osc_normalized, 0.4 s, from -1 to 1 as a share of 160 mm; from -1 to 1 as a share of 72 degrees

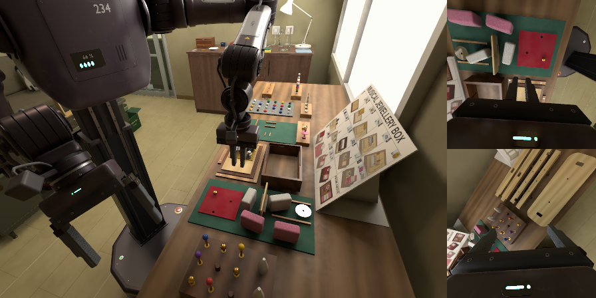R 439 -182 230, 56 7 -82, -36 -88 -32, 110. L 407 172 143, 0 0 -100, -92 -40 0, 15. Base. Camera 709 -211 550, -55 59 -59, 75 65 -5

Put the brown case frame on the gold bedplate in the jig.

[0.000, 0.000, 0.000, 0.000, 0.000, 0.000, -1.00, 0.167, 0.392, -0.079, 0.000, 0.002, 0.006, 0.60, 0.000, 0.000, 0.000]
